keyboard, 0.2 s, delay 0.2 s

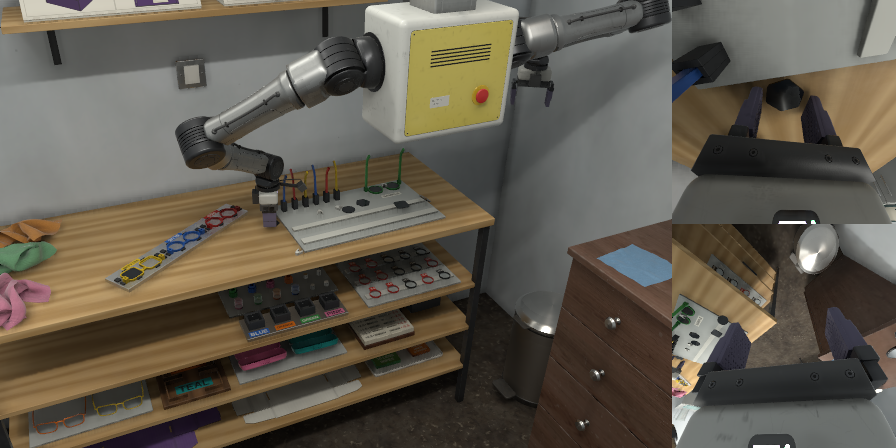R 609 653 1863, 0 100 0, 98 0 -18, 94. L -195 937 1615, 0 100 0, 9 0 -100, 50. Base. Camera 959, 0 51 86, 100 0 0

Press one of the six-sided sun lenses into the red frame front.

L> x5
